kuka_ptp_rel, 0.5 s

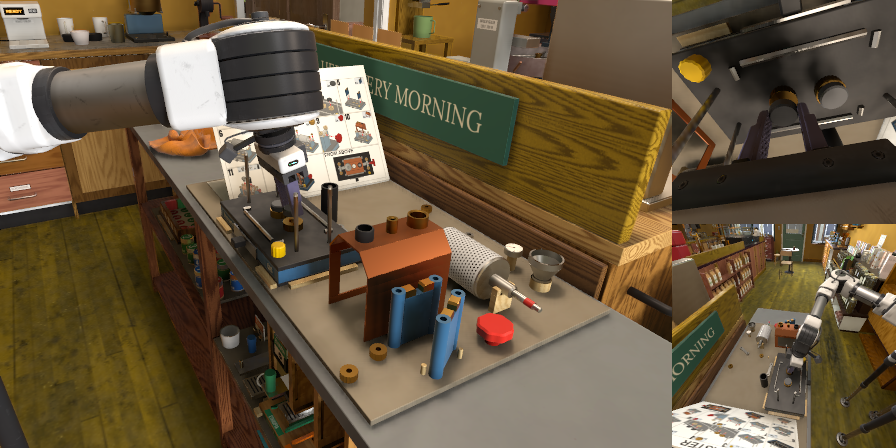R joints 25 101 -100 117 -97 74 -103, 651 243 100, 20 5 -98, -28 96 -1, 33. Torso joints 663. Base. Camera 523 -588 494, 22 86 -46, 97 -24 2

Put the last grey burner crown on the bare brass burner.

PTP_REL {A1 -0.57, A2 -0.88, A3 -1.28, A4 -0.63, A5 -1.26, A6 -0.68, A7 0.19}
GRIP(0.0)
